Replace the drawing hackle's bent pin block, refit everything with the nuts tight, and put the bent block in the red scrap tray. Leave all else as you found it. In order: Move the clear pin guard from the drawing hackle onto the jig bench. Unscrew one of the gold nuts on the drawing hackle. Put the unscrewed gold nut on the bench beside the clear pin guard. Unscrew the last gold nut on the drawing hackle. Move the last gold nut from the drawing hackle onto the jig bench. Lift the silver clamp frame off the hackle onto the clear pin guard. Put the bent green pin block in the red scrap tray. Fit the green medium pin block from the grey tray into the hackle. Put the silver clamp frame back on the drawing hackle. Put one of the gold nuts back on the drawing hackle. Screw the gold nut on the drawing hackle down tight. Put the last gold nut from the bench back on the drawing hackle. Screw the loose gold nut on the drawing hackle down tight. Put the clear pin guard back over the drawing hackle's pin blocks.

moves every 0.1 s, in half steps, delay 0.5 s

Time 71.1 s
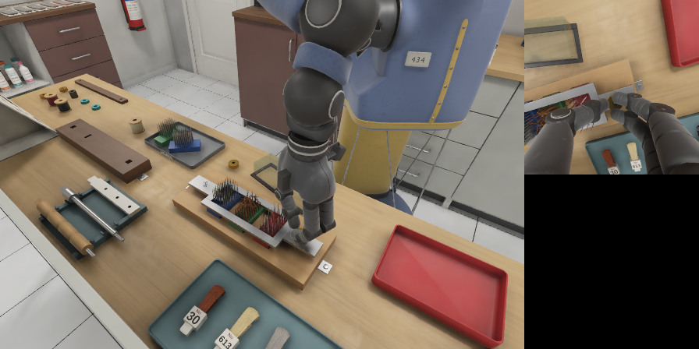C542 R518608336501600499568499427003t500484677i515510675m485509675e467488428

R503514497499402502500i500514506m500516506e518486489
R503514497499400502500i500514506m500516506e516488488
R505516497500400500500i500514506m500516506
R504516499500402500500i500513505m500515505
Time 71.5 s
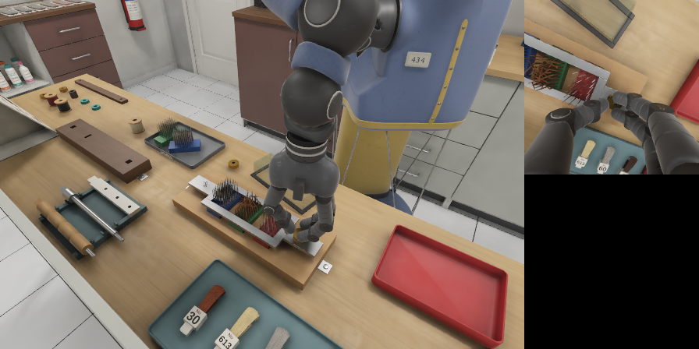C542 R517607335501600500600499491004t500484677i515511676m485511676e470484428

R506516502497402501500m500515505
R508518502497400501500
R507518504497400501500
R506518506498400499500m500514504e517490493
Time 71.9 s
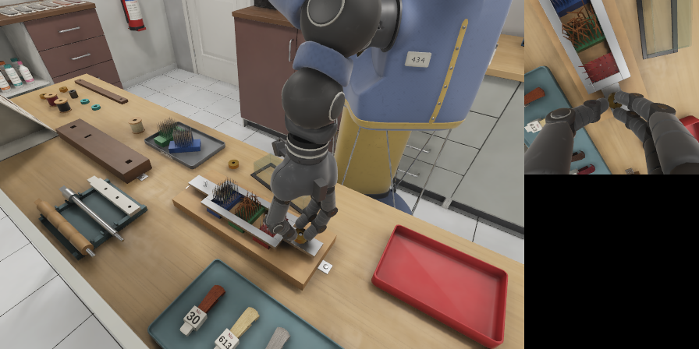C542 R517607333501600500580499560007t500484677i515514678m485514678e474479426

R506518508500398500500m500514504e514490494
R506518508498396499500
R506518508498396499500i500510504
R503518509498396499500m500513504
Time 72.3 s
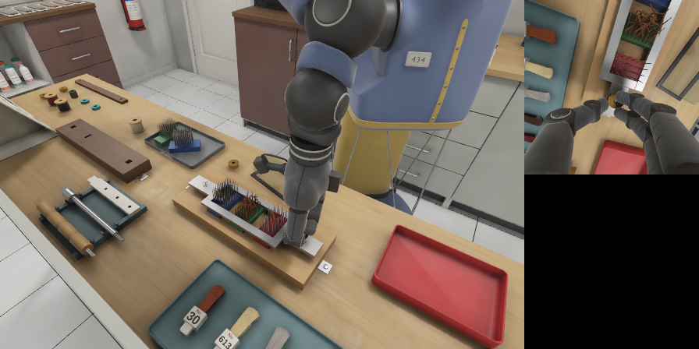C542 R518607333500600500519500598009t500484677i515516678m485515679e480472425

R501518511498396499500
R499518510498398499500i500509504m500512504
R498518508499400497500i500509504
R498518508501402498500i500509504m500511504e514492496
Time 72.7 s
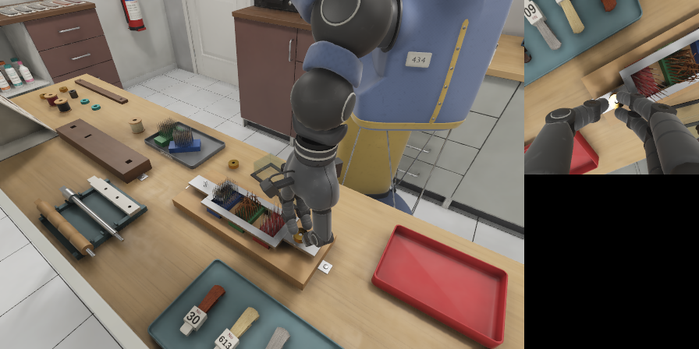C542 R520607333500600500446499584010t500484677i515517679m485516679e486467425

R496518507500404500500i500509504e503500497
R496518507499404497500e494506498
R496516505499406497500i500510504m500511504e490508499
R497516503501432498500e489512495
